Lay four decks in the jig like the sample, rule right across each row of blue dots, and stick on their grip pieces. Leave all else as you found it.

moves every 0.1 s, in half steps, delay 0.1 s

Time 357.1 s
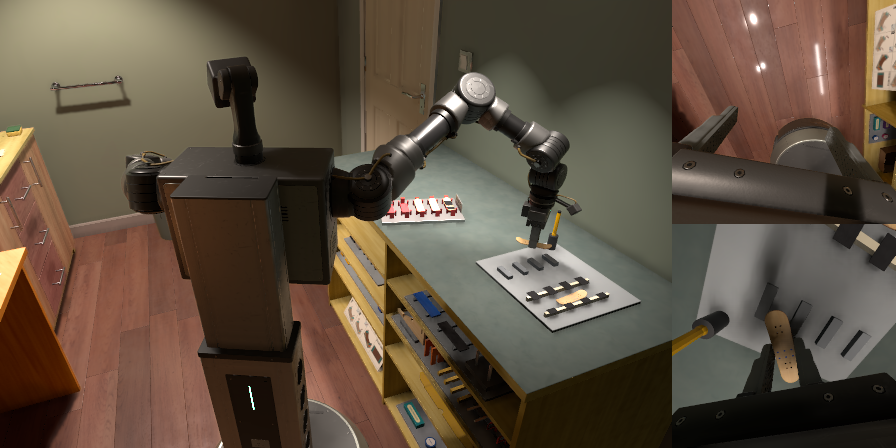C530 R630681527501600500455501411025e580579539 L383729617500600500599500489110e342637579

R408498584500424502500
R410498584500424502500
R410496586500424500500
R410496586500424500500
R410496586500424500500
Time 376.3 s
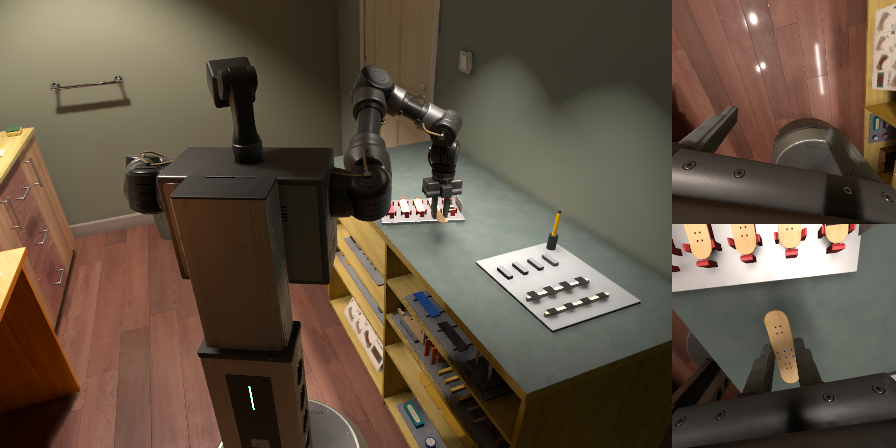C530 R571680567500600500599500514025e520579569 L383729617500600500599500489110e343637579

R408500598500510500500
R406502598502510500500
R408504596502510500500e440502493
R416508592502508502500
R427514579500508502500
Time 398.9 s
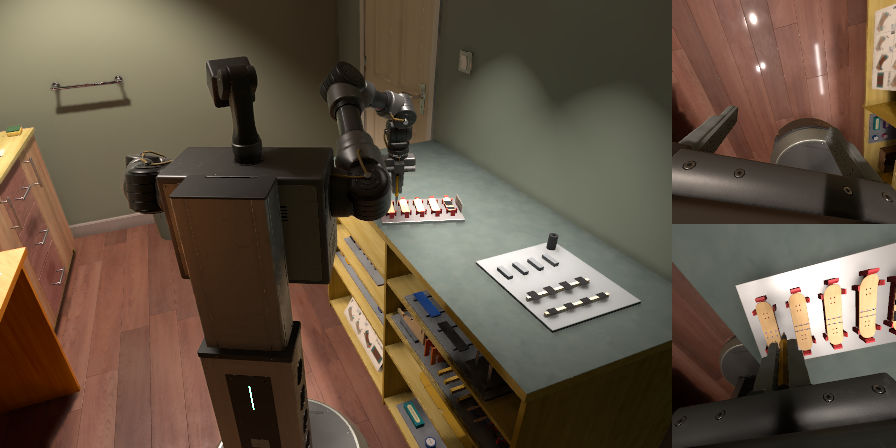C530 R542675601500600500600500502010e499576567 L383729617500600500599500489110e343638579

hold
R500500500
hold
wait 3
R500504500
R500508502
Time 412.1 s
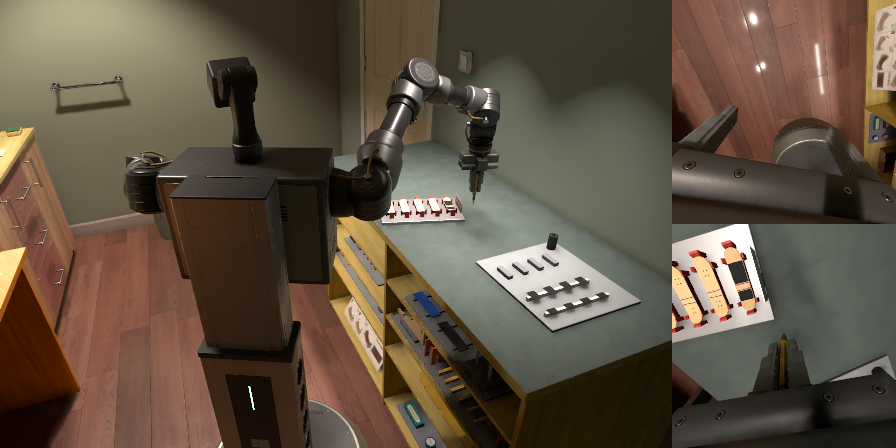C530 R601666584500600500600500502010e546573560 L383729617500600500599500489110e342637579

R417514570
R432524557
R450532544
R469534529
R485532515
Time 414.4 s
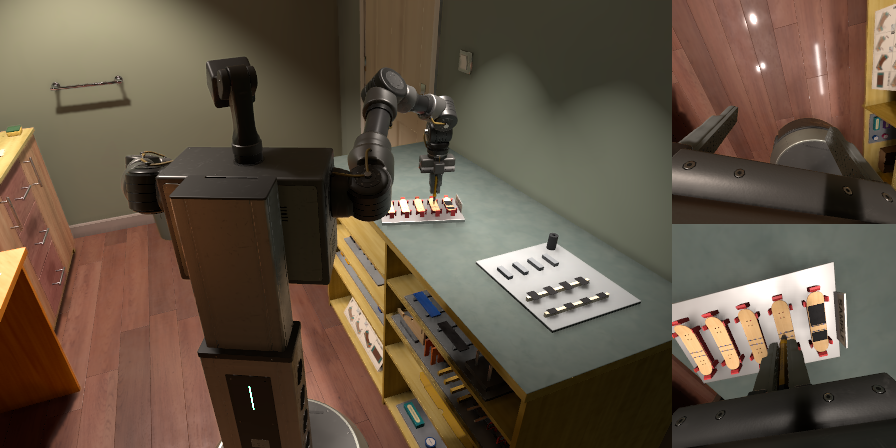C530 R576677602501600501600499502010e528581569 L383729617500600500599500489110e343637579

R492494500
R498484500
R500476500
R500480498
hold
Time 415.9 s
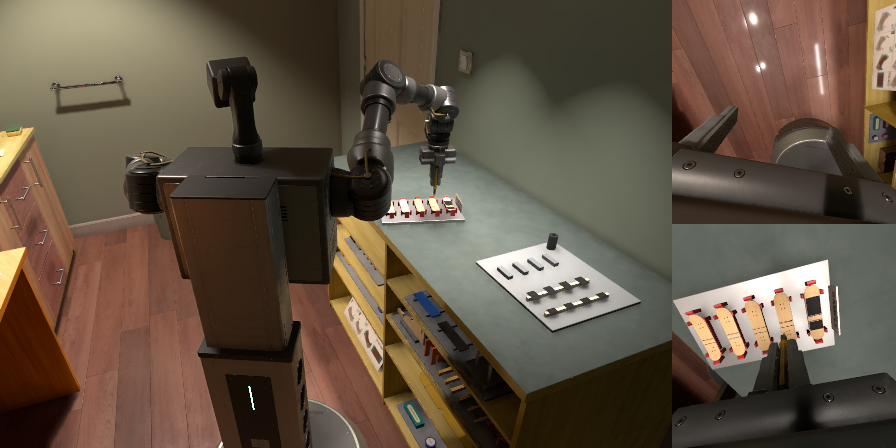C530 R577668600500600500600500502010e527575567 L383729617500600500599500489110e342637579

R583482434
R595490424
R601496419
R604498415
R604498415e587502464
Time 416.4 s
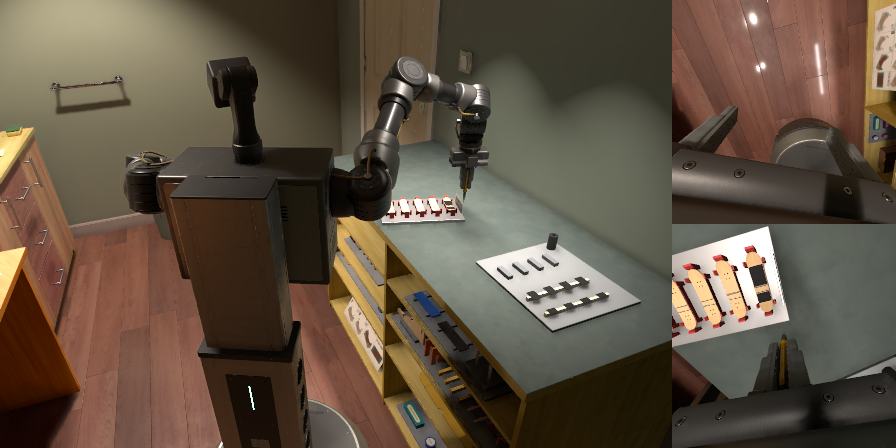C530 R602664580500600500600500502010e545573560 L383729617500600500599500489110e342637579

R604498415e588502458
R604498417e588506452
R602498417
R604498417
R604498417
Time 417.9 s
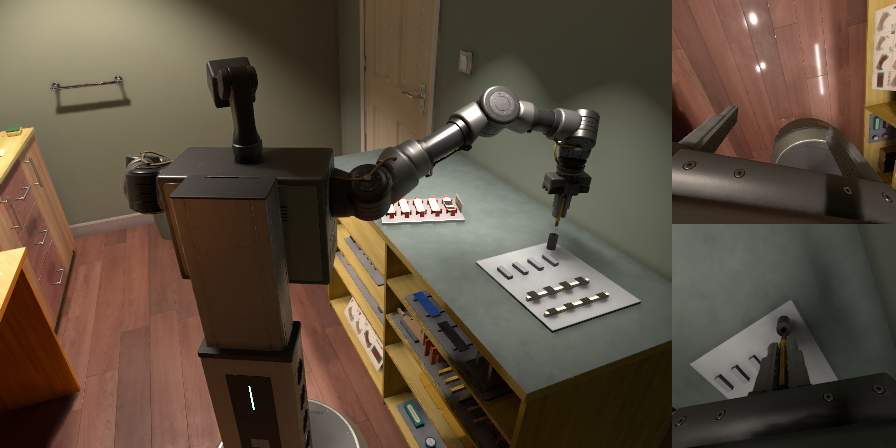C530 R653667538500600500600500502010e591584525 L383729617500600500599500489110e342637579

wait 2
R498512500
R498526500
R500538500
R502540500
R500534498
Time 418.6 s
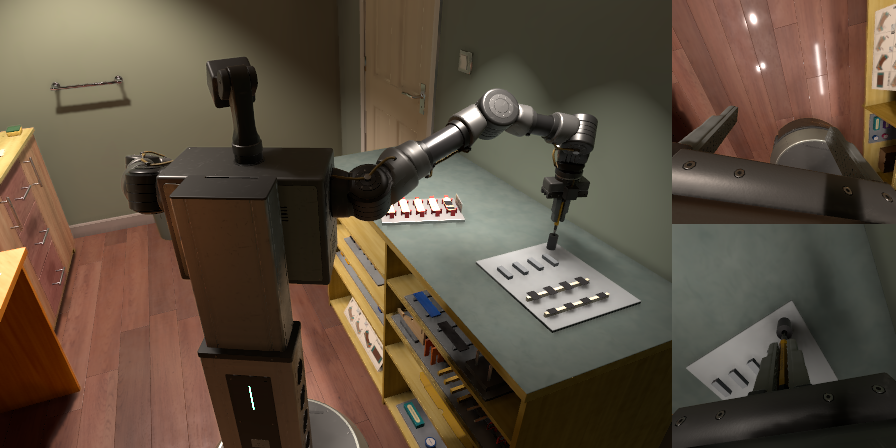C530 R653672538500600500600500502010e591587527 L383729617500600500599500489110e342637579

R500528500
R498526500500500500497
R500534500
R500536500
R502534498500500504526
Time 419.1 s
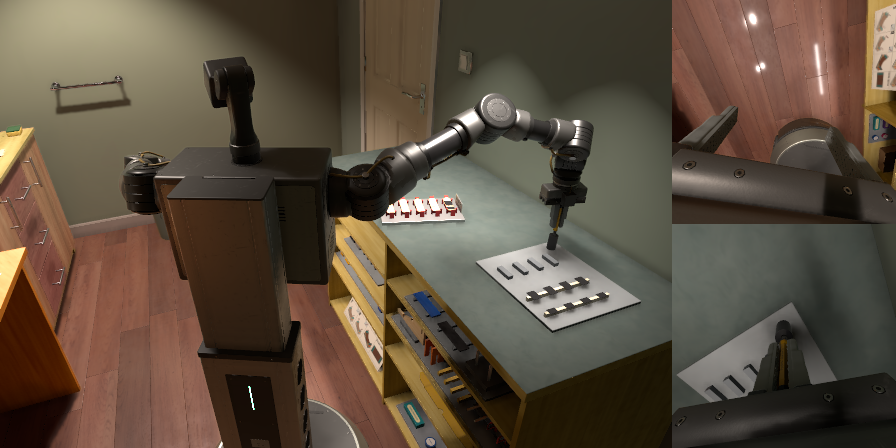C530 R653676538502600500600498503010e591591529 L382729616500600500599500489110e343637579

hold
R502532496500502506500
hold
hold
R494490500
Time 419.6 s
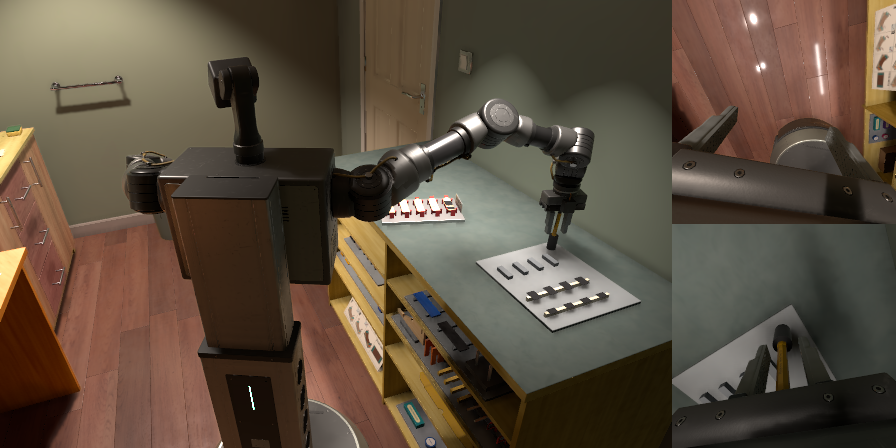C530 R654681538500600500600500502036e592593528 L384729617500600500599500489110e342638579

hold
hold
hold
hold
hold
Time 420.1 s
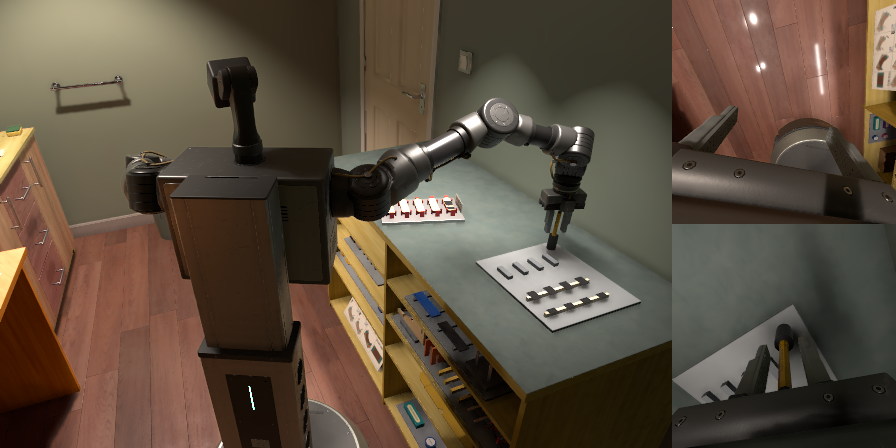C530 R653680538500600500600500502036e592592528 L383729617500600500599500489110e342637579

hold
hold
hold
hold
hold
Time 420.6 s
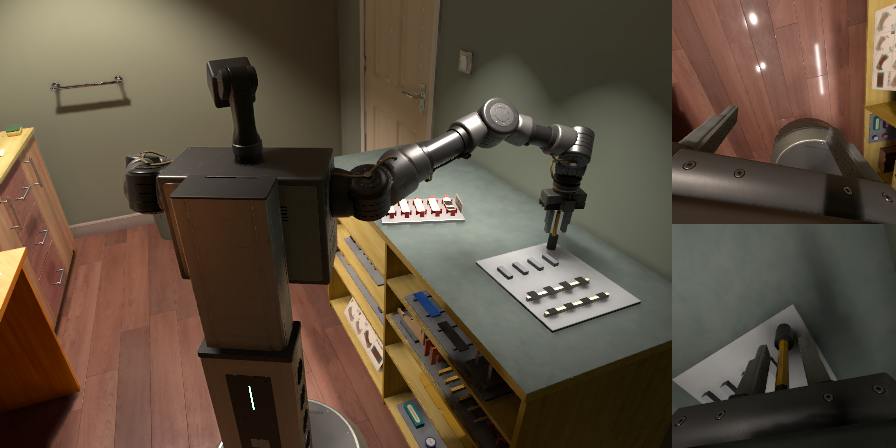C530 R653680538500600500600500502036e592592528 L383729617500600500599500489110e342637579

hold
hold
hold
hold
hold
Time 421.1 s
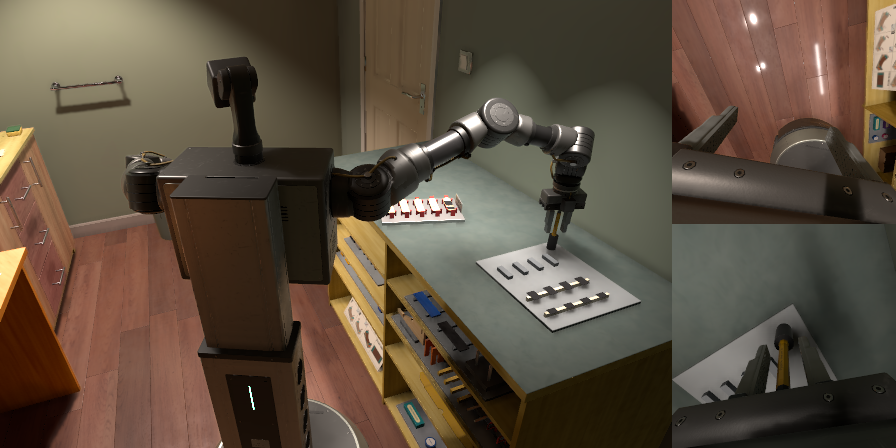C530 R653680538500600500600500502036e592592528 L383729617500600500599500489110e342637579

hold
hold
hold
hold
hold
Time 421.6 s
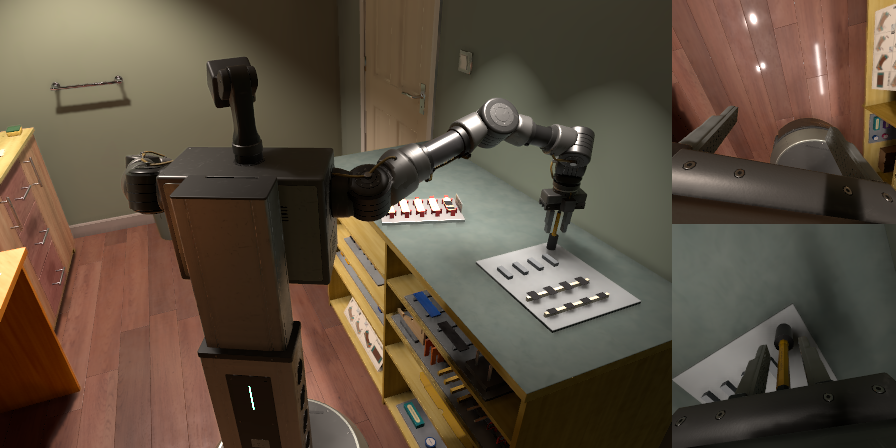C530 R653680538500600500600500502036e592592528 L383729617500600500599500489110e342637579

hold
R500482500
R500462500500500500496
R498438500
R498428496
R499438488500498500500
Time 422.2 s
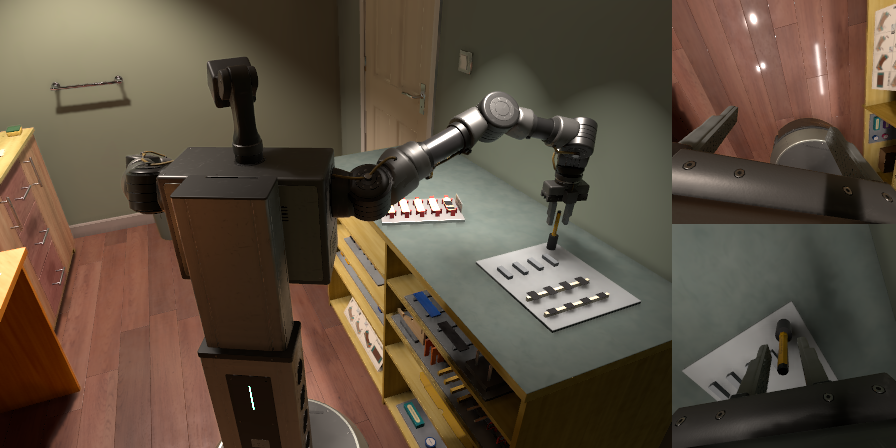C530 R653669538500600500600500502032e591586526 L383729617500600500599500489110e342637579

R503460472
R509480442500494500500
R514490409500490500500
R515498385500486500500
R515502377500484500500
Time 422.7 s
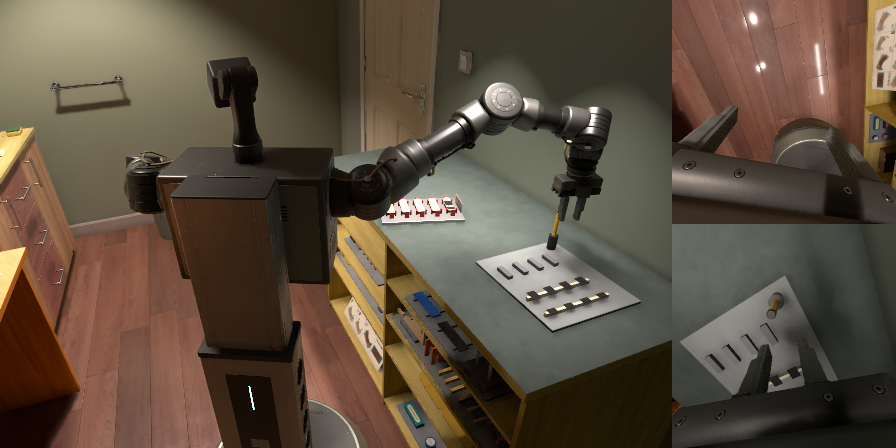C530 R655663524500600500600500507032e592582522 L383729617500600500599500489110e342637579

R515504375500482500500e524502447
R515506381500482500500e523498441
R513512395498484500500e522500443
R512518411498488500500
R509526428498490500500
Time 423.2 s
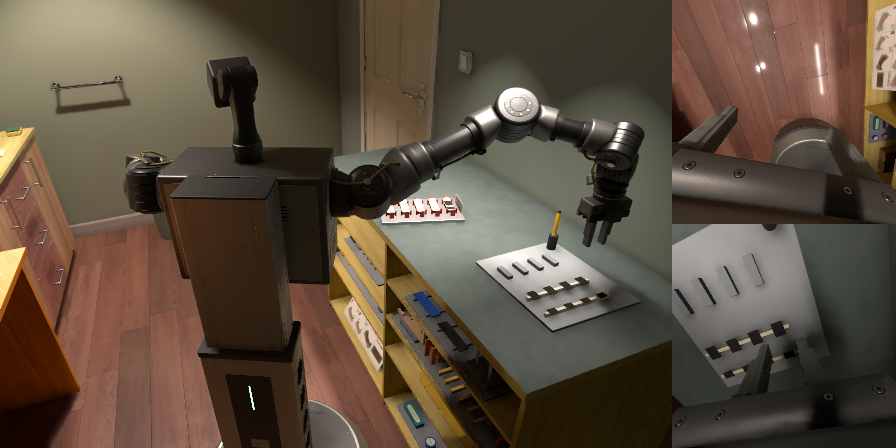C530 R658665495500600500598500522032e597582509 L383729617500600500599500489110e343637579

R507534440500490500500
R506544450500490500500
R506552460500492500500
R505564468500492500500
R503570478500492500500
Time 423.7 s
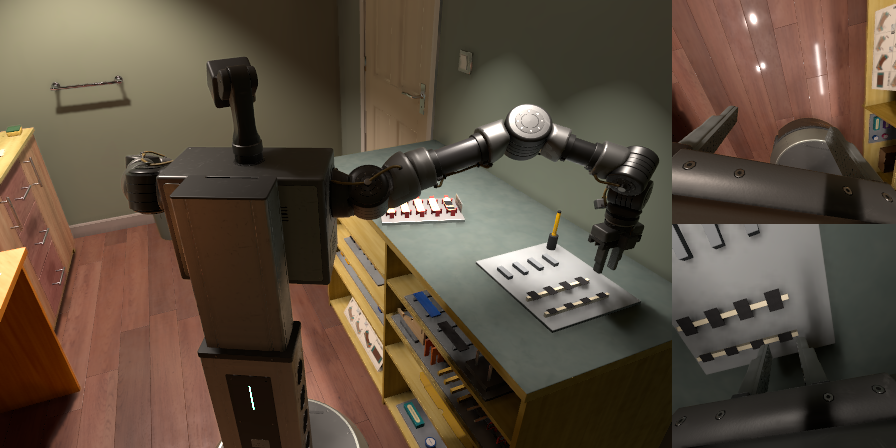C530 R660676482500600500595500530032e602589500 L383729617500600500599500489110e342637579

R501562486498494500500
R502544496500496498500
R500522500500498498500
R498508500
hold
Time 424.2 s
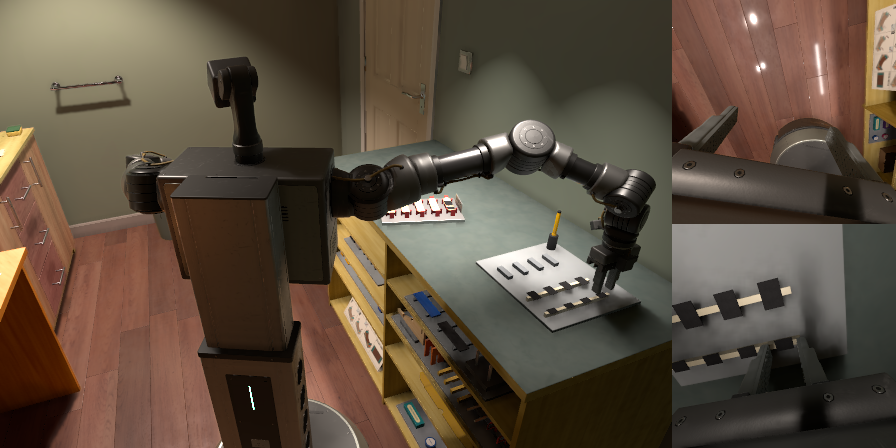C530 R661688479500600500594500534032e604598499 L383729617500600500599500489110e342637579

hold
hold
R500508498
R500514498
R500518500
R500514502500498500500
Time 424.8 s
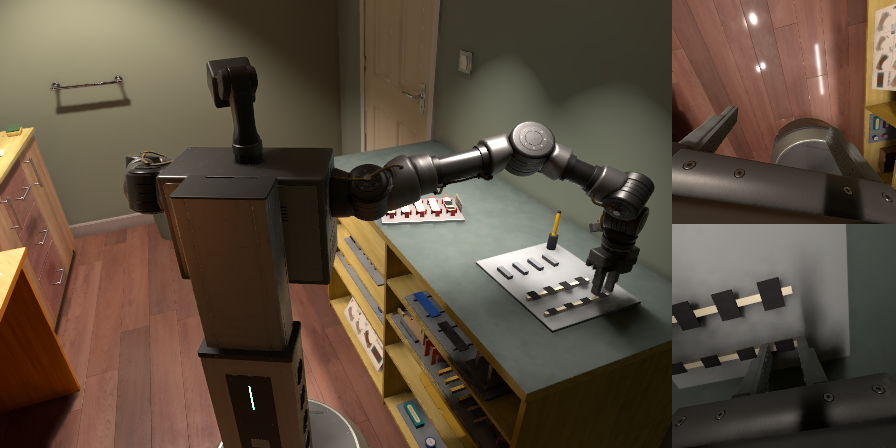C530 R660690479500600500594500534032e604598499 L383729617500600500599500489110e342637579

R500510500
R500508500
hold
R500504500
hold
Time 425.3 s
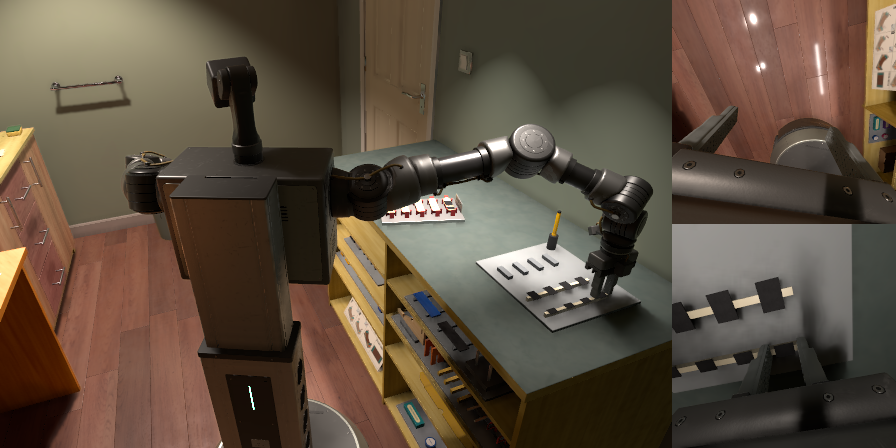C530 R661692479500600500594500535032e605600498 L383729617500600500599500489110e342637579

R500504500500500500490
hold
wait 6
R500502500
R500496500
R498482504
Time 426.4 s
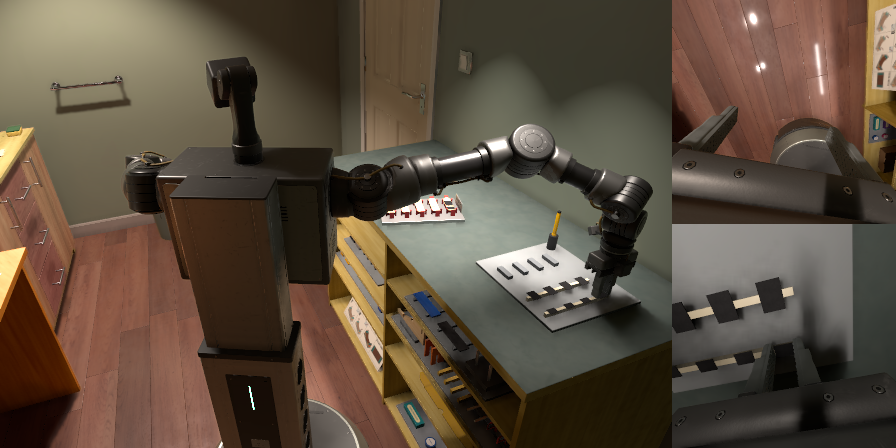C530 R660692479500600500594500535023e605600499 L383729617500600500599500489110e342637579

R494464510
R483456523500502500500
R472458537500504500500
R459466558500504500500
R449474574500504500500
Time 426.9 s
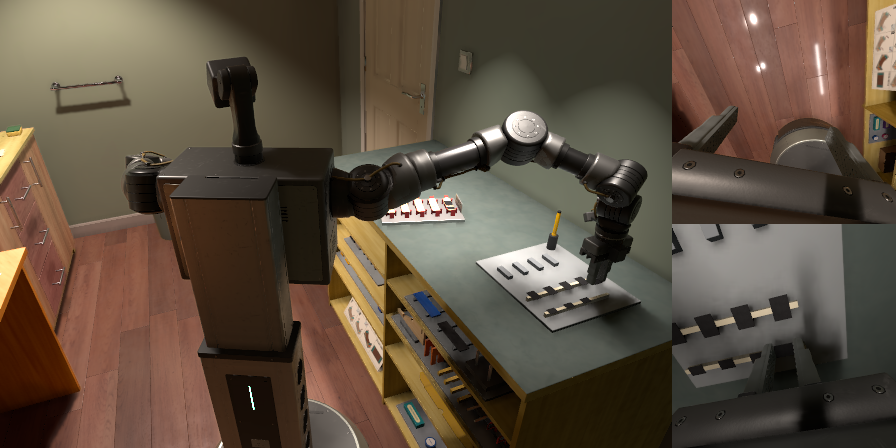C530 R656683485500600500594500533023e602594505 L383729617500600500599500489110e342637579

R438484591500506500500e450464598
R426492601500508502500e440466601
R423496608500508502500
R421496610500508500500
R423496610500508500500
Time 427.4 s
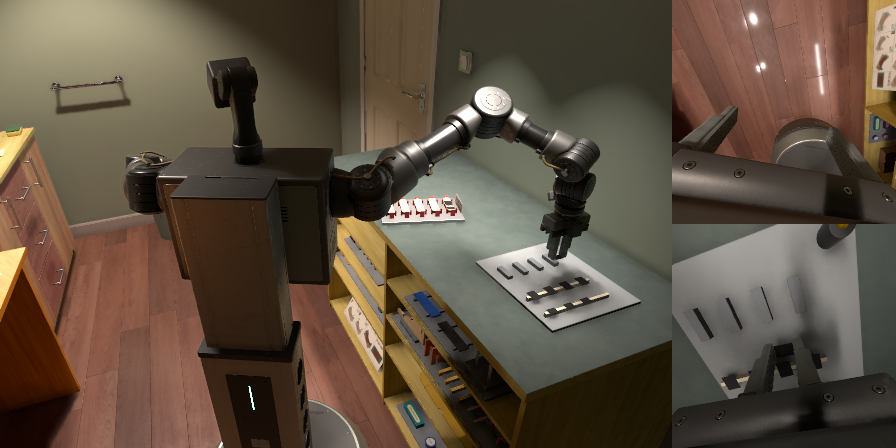C530 R640680509500600500596500528023e589586529 L383729617500600500599500489110e342638579

R423498610500510502500
R423498610500510502500
R423496608500510500500
R423496608500510500500
R421496610500510500500e416480550
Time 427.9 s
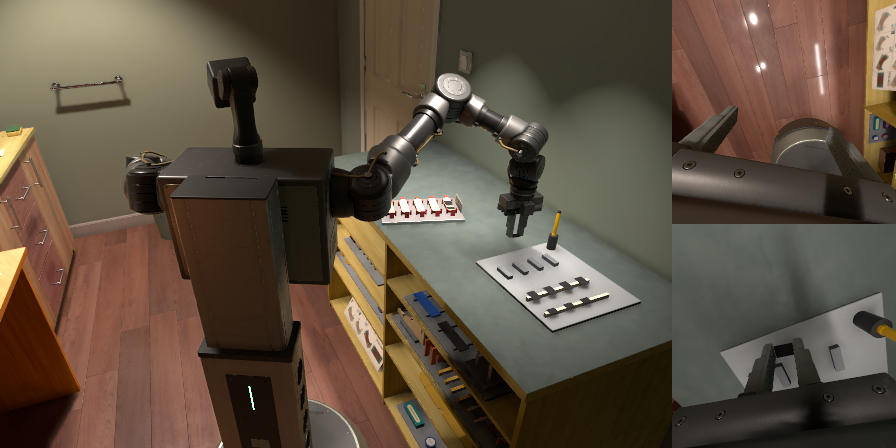C530 R618679540501600500598499518023e564582554 L383729617500600500599500489110e342638579

R423498608500510502500e420482542
R423496610502510502500
R423498608500510500500
R423498612500508500500
R423498610500508500500
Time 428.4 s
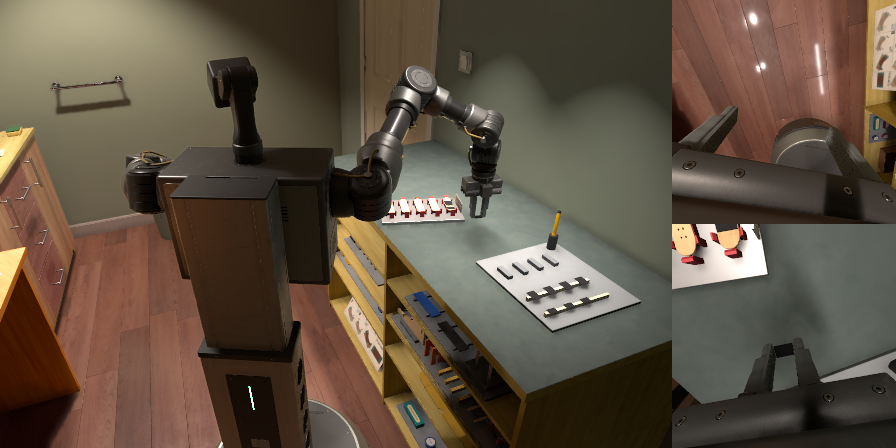C530 R598679568500600500600500510023e543579564 L383729617500600500599500489110e343637579

R425498607502508500500
R428502601502508500500
R434508593500506502500e462504512
R443520577500504502500
R457530562500504500500
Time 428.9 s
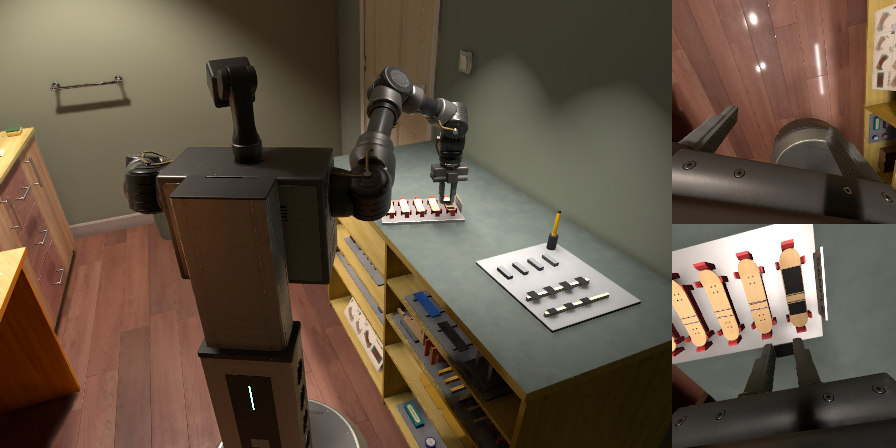C530 R582680591500600500600500504023e532580568 L383729617500600500599500489110e343637579

R474536539
R487532521502502500500
R496522506
hold
hold
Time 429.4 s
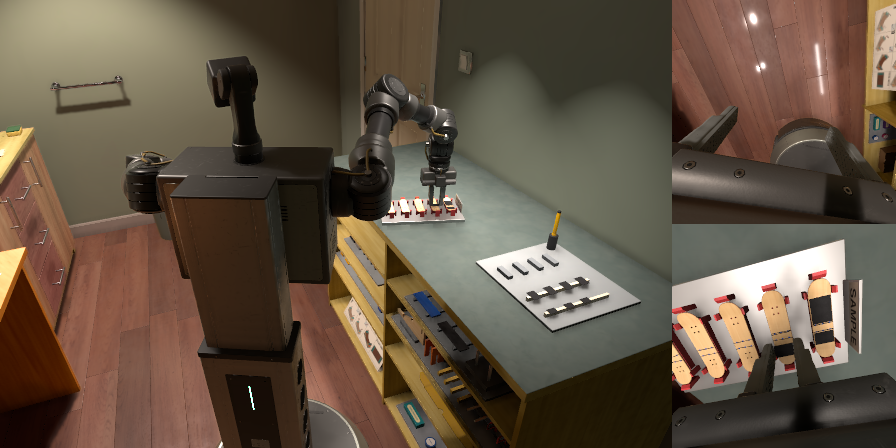C530 R577687598500600500600500502023e530585570 L383729617500600500599500489110e343637579

hold
hold
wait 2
R500506500
R498512500
R498514500
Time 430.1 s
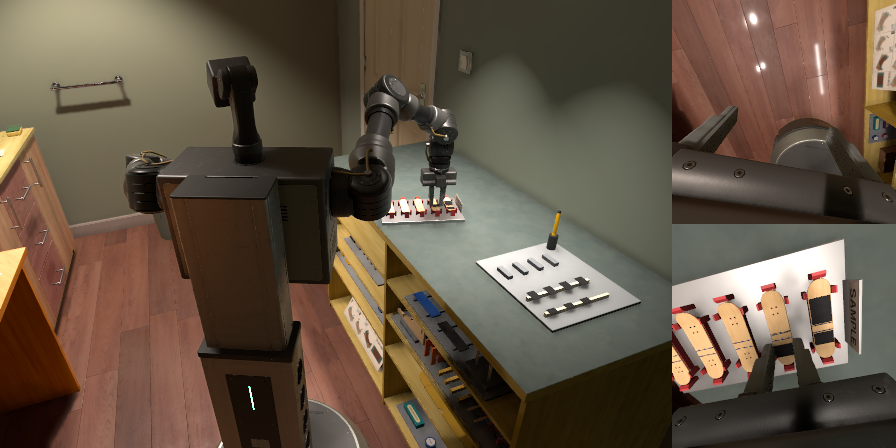C530 R577688598500600500600500502023e530586570 L383729617500600500599500489110e343637579

R500512500
R500508498
R500506498
hold
R500502500500500500506
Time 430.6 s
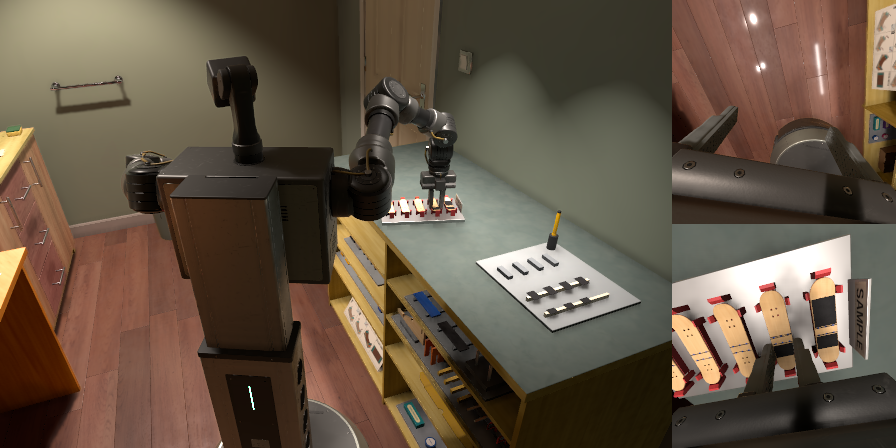C530 R577690598500600500600500502023e530588571 L383729617500600500599500489110e343637579

hold
hold
hold
hold
R500496500
R500492500
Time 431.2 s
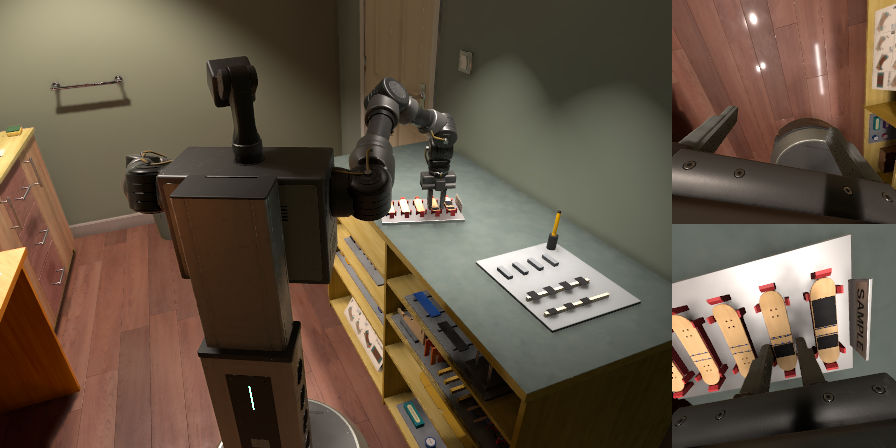C530 R577690598500600500600500502029e530588571 L383729617500600500599500489110e343637579

R500492500
hold
R500498500
R500498500500500500478
hold
hold
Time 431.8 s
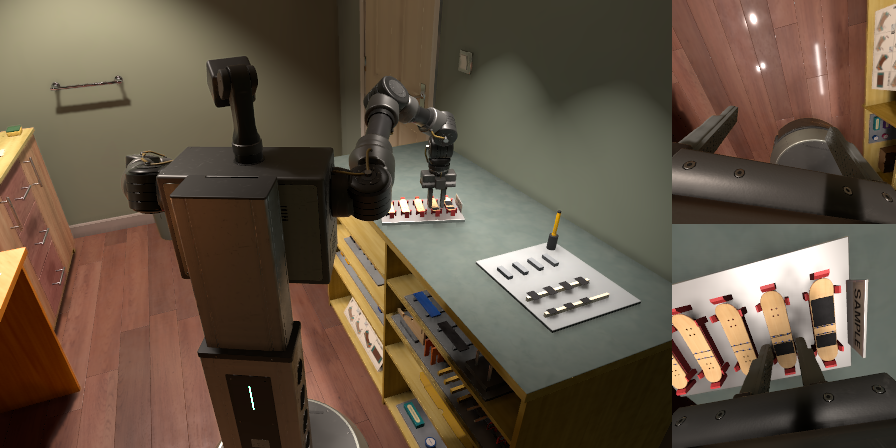C530 R577689598500600500600500502025e530587571 L383729617500600500599500489110e343637579

hold
hold
hold
R500502500
R500506500
R500508500
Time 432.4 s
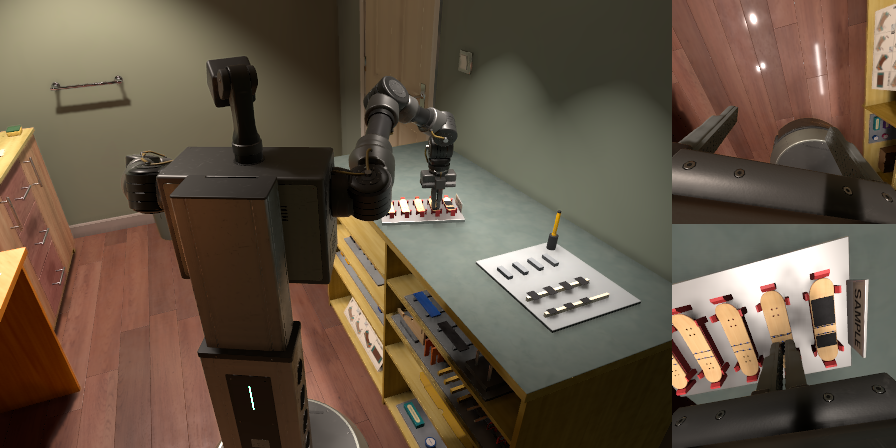C530 R577689598500600500600500502005e530587571 L383729617500600500599500489110e343637579

R500508498
R500506498
hold
hold
R502490494
R505474484500500500527
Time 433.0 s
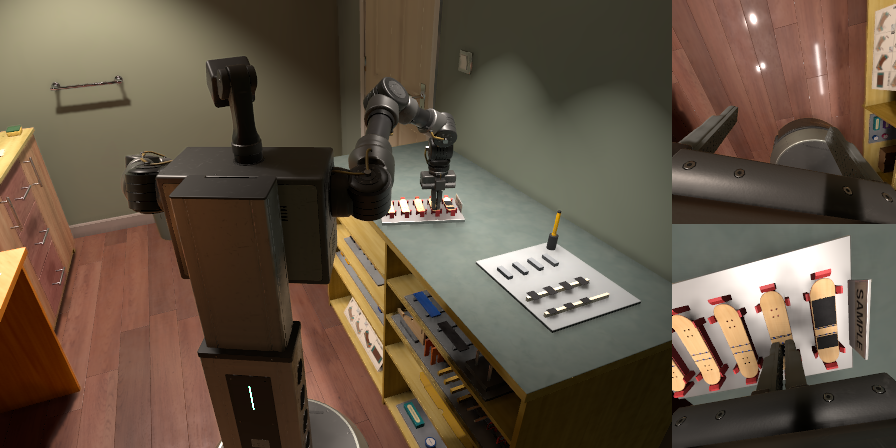C530 R577690598500600500600500502005e530588571 L383729617500600500599500489110e343637579

R512462465500498500500
R518464443500496500500
R528472419500494500500
R538482398500494500500
R543490384498492500500
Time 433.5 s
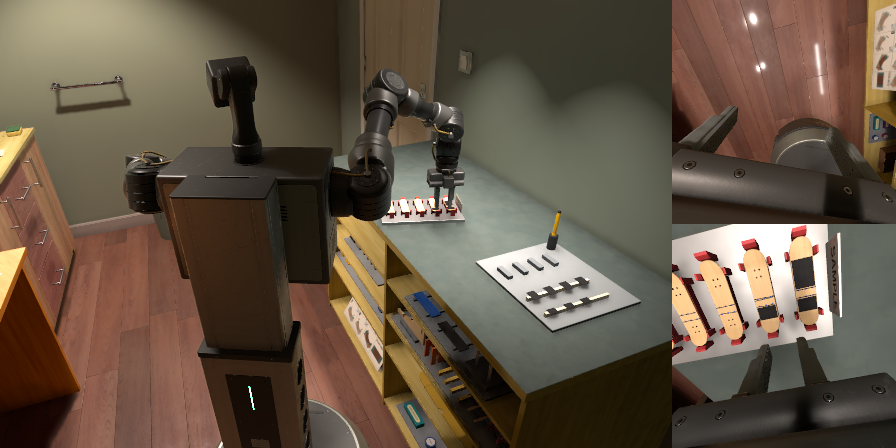C530 R582683585500600501600500505032e530582569 L383729617500600500599500489110e343637579

R546496374498492500500
R546498372498490500500
R546498372500490500500
R544498374500488500500e569496475
R544498374498488500500e579496466
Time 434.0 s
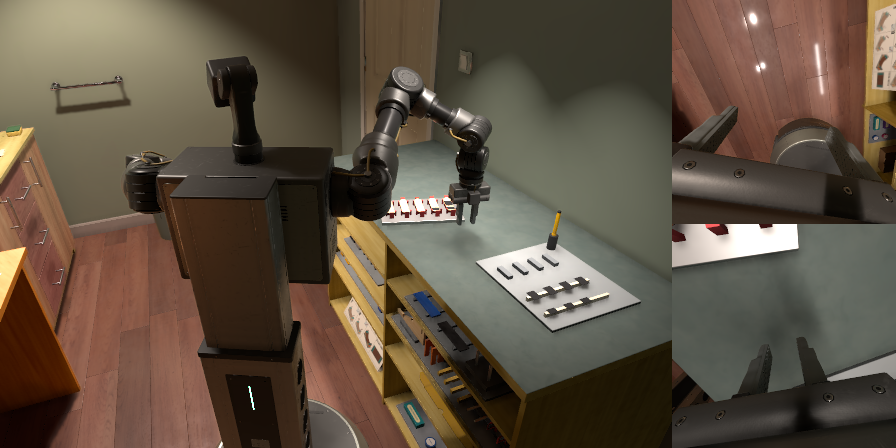C530 R594681550501600501599499515032e543580564 L383729617500600500599500489110e343637579

R546498372498488500500
R546498374500488500500
R544498372500488500500
R544498372498488500500
R546498372498490500500
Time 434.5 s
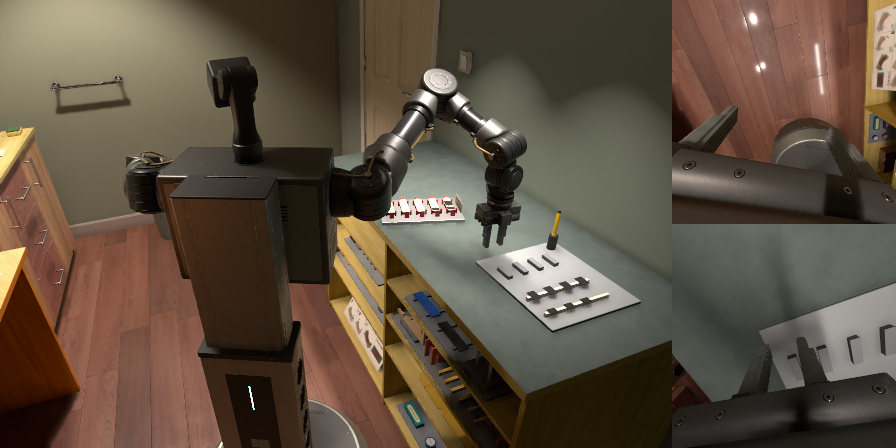C530 R604681521500600501597500524032e561580555 L383729617500600500599500489110e342637579

R546500374500490500500
R545502376500490500500e586508418
R541506382498492500500e578512414
R534516402498494500500
R527524423500494500500
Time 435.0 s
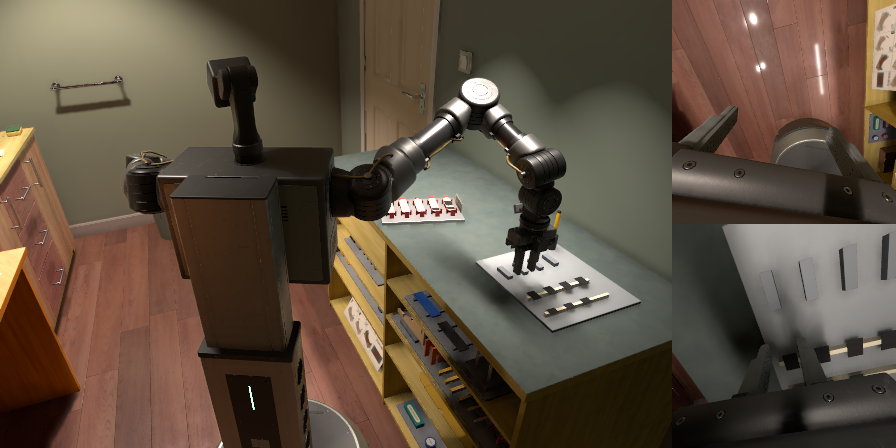C530 R616682488500600500595500532032e586583533 L383729617500600500599500489110e342637579

R518530451
R511530473
R504520490
hold
hold
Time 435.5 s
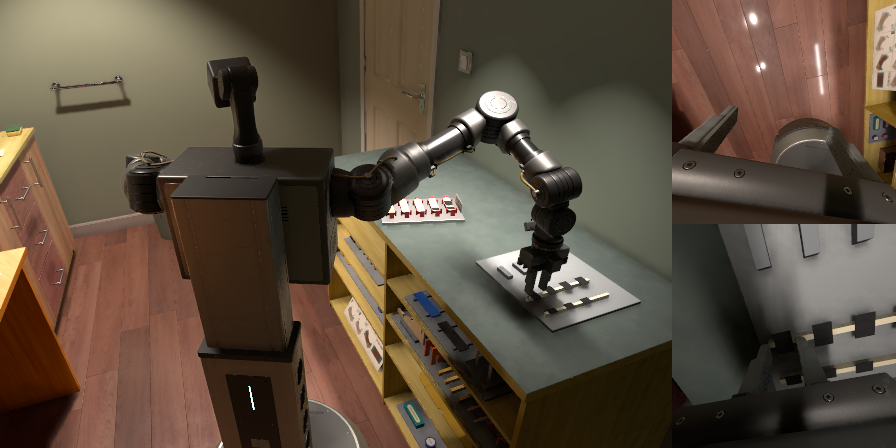C530 R619688480500600501594500534032e592588526 L383729617500600500599500489110e342637579

hold
hold
R502508500
R502514500500498500500
R500516498
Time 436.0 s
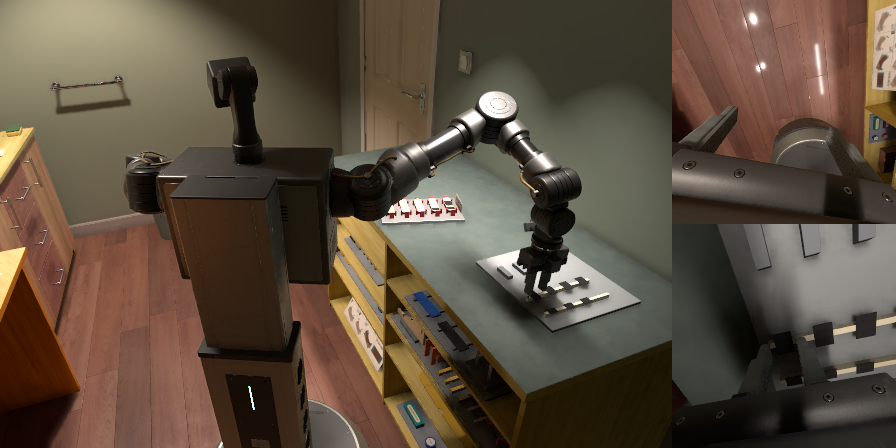C530 R619689480500600500594500534032e592588526 L383729617500600500599500489110e342637579

R500514500
R500512500
R500508500
hold
R498504500
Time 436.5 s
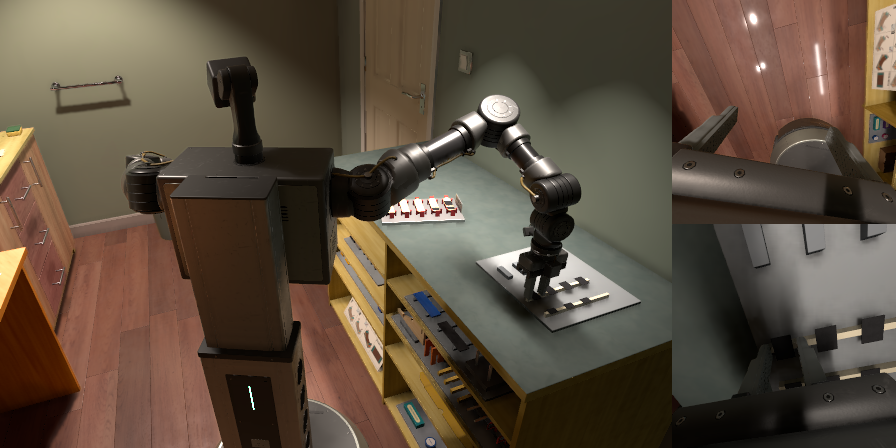C530 R619692480500600500594500534032e593590526 L383729617500600500599500489110e342637579

R498504500500500500490
hold
R500504500
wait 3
R500502500
R500496502
R498482504
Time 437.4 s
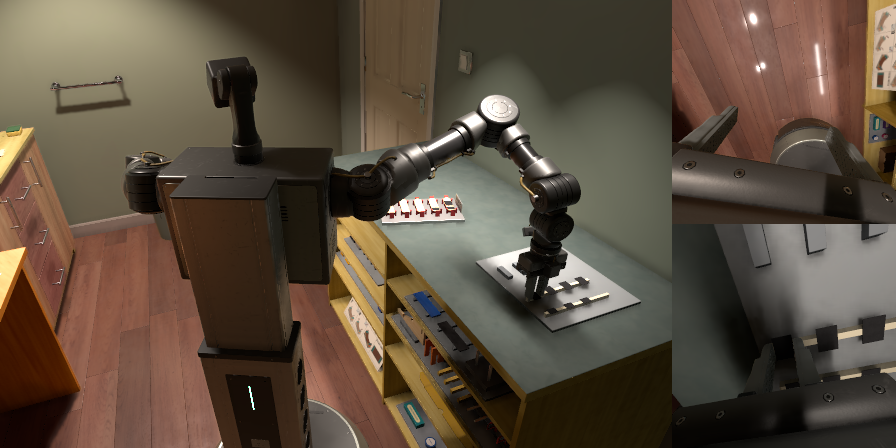C530 R619692480500600500594500534024e593590526 L383729617500600500599500489110e342637579

R496466510
R491456526500502500500
R484458545
R477466567500504500500
R472474585500506500500
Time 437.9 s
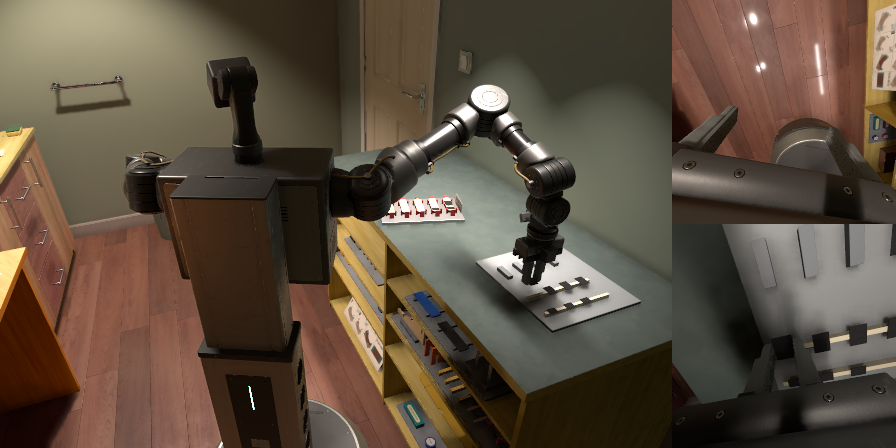C530 R616683487500600500594500533024e588585531 L383729617500600500599500489110e342637579

R465484604500508500500
R459492616500508500500e419480576
R457496624500508500500e413484574
R458496628500510500500e409486568
R458496630500510500500
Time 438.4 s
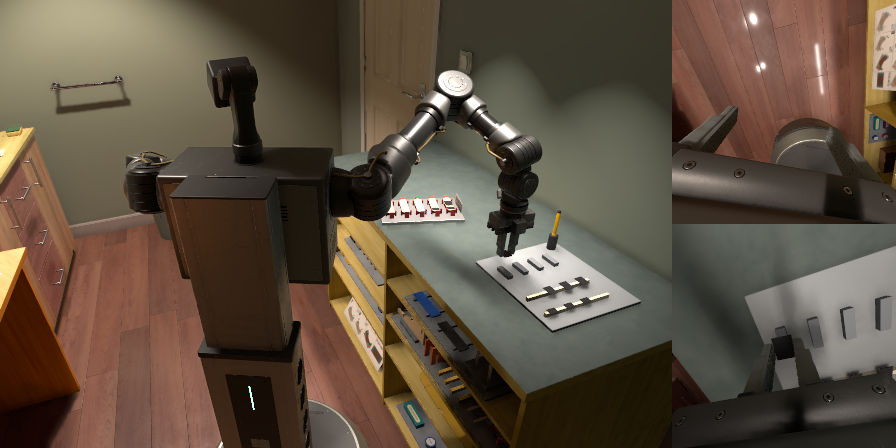C530 R606680518500600500597500526024e565579552 L383729617500600500599500489110e343637579

R458498628500510500500
R456498628500510500500
R456498628500512502500
R456496628502512502500e427492527
R458496628502512500500e433492521
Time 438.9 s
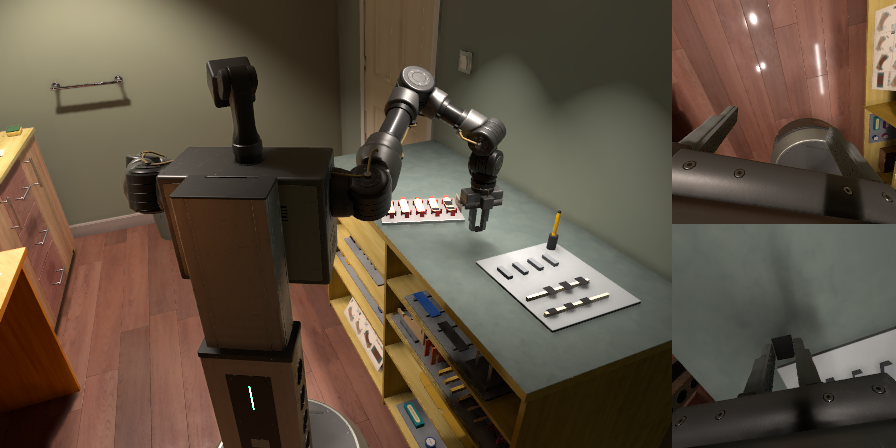C530 R595680551500600500599500516024e543579564 L383729617500600500599500489110e343637579

R458496628502510500500e441496517
R458496628500510500500e451502514
R458498628500510500500e460504512
R458498628502510500500
R459504620502510500500
